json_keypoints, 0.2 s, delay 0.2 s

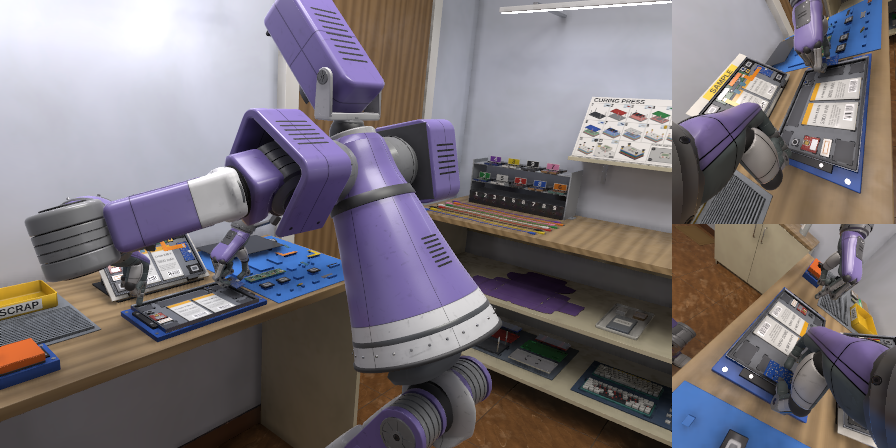R 432 18 834, 0 -14 -99, 1 99 -14, 13, tips 18 27 107, 17 65 109, 7 44 67, -10 41 60. L 433 268 861, -1 1 -100, -71 71 1, 0, tips 21 -44 80, 17 -48 125, 7 -43 74, -10 -40 66. Base. Camera -536 728 1316, 64 -72 -25, -74 -67 5
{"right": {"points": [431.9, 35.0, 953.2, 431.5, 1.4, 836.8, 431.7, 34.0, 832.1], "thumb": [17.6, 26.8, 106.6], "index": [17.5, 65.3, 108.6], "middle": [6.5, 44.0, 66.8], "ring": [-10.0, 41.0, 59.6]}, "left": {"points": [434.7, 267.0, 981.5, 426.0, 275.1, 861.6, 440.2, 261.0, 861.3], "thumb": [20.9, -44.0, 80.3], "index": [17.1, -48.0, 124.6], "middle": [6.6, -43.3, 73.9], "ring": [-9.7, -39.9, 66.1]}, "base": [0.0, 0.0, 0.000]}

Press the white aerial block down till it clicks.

{"right": {"points": [423.8, 47.7, 940.7, 423.6, 20.5, 823.4, 423.7, 40.3, 820.5], "thumb": [17.2, 28.5, 105.3], "index": [17.6, 60.6, 106.7], "middle": [6.5, 44.0, 66.7], "ring": [-9.9, 41.1, 59.6]}, "left": {"points": [434.6, 266.9, 980.8, 425.9, 274.9, 860.9, 440.1, 260.7, 860.6], "thumb": [21.8, -44.3, 80.4], "index": [16.7, -48.3, 125.0], "middle": [6.6, -43.3, 73.8], "ring": [-9.4, -40.6, 66.3]}, "base": [0.0, -0.1, 0.000]}
